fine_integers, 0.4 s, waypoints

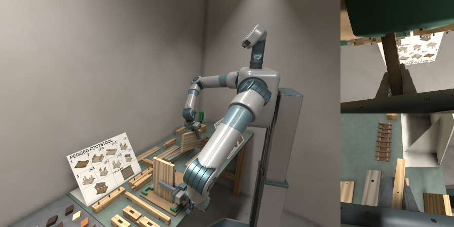R 384 -298 162, -25 -40 -88, -88 48 4, 18. L 496 260 115, 94 -35 1, 35 94 0, 18. Base. Camera 192 1148 823, 27 -91 -31, -96 -28 1
38415,-29807,16167,13849,-23058,3001,1777,49627,26033,11457,2773,15420,-2786,1783,0,0,0

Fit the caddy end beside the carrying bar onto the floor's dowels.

38478,-20143,19499,10085,-26830,-1619,21,49633,26006,11452,2780,15455,-2797,19,0,2,-2
